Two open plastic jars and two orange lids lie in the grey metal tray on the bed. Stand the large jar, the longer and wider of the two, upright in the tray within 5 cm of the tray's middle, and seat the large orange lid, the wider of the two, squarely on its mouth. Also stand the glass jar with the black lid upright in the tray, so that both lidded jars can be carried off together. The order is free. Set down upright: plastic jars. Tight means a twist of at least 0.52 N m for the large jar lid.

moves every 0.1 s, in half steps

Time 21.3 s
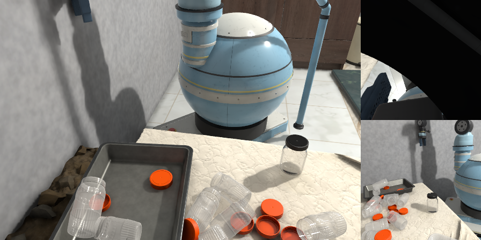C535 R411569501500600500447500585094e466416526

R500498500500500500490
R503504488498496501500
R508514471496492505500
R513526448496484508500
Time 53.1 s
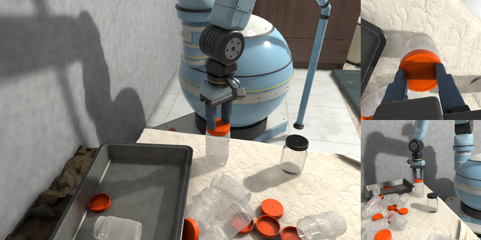C535 R519622416500600499582500557042e549461449

R499486498
R499490498501500502537
hold
R503494500500500500500
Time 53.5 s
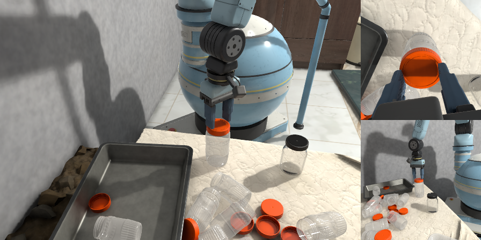C535 R519621416500600500582500557054e551461450

R500496500
hold
hold
hold
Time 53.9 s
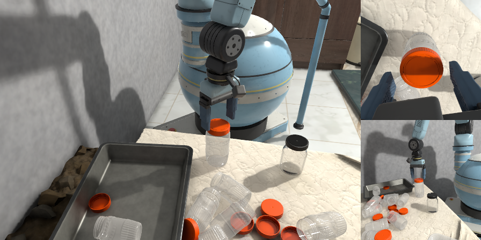C535 R519620416500600500582500557079e550460451

hold
R500502500
R500518500
R501534502
R501526502
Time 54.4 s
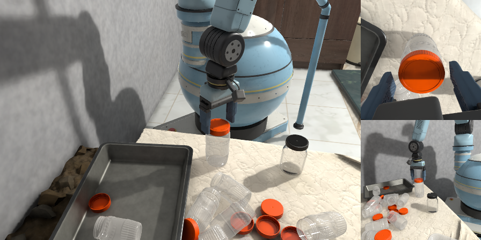C535 R519625416500600500582500557079e549463448

R500508500
hold
R500498500500500500460
R500496500500500500460
